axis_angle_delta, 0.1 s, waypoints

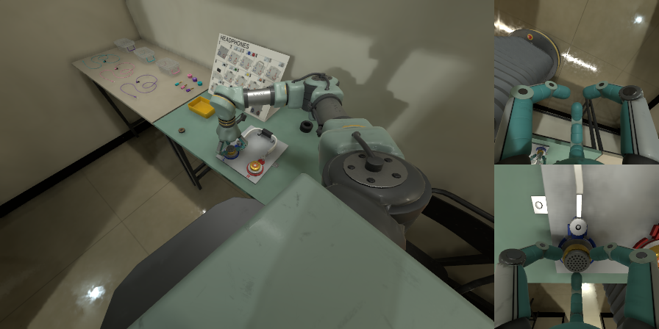R 466 -294 35, 0 0 -100, -94 33 0, 44, tips 0 -31 133, 26 15 132, -26 15 132. L 314 370 200, 0 0 -100, 42 91 0, 22, tips 0 19 133, 17 -10 132, -17 -9 133. Base. Head -41 55. Camera 79 -47 583, 42 -37 -82, -66 -75 0

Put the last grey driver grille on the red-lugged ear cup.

right position: 0.0 0.0 2.0; rotation: 0.31 0.30 0.90 0.7; gripper: 4.5; thumb: 0.0 0.0 0.0; index: 0.0 0.0 0.0; middle: 0.0 0.0 0.0
left position: 0.1 0.0 0.0; rotation: 0.64 0.76 0.05 0.3; gripper: 2.2; thumb: 0.0 -0.1 0.0; index: 0.0 0.0 0.0; middle: 0.0 0.0 0.0
base: 0.0 0.0 0.0
head: 0.1 0.0
